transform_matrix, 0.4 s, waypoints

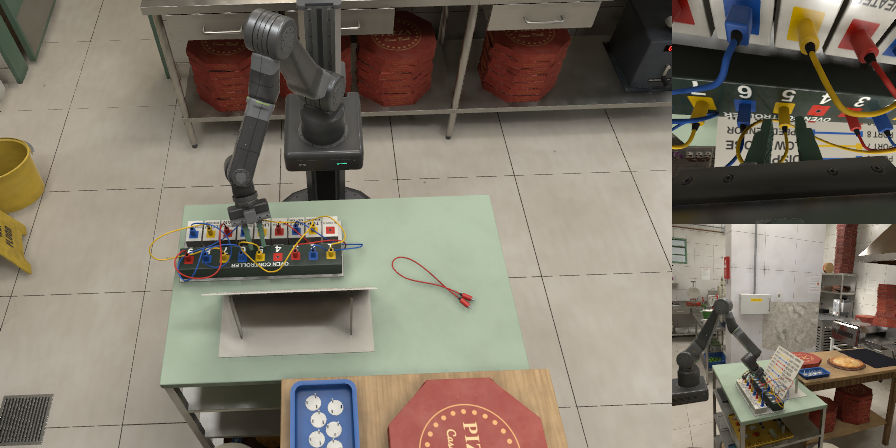R 527 -196 104, 55 15 -82, -26 96 0, 25. Base. Camera 1490 17 1536, -58 1 -81, 3 100 -1
matrix: -0.792 -0.265 0.551 0.527 -0.216 0.964 0.153 -0.196 -0.572 0.002 -0.821 0.104; gripper: 0.025
base: 0.000 0.000 0.000

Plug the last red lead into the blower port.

matrix: -0.775 -0.265 0.573 0.497 -0.226 0.964 0.140 -0.205 -0.589 -0.021 -0.807 0.257
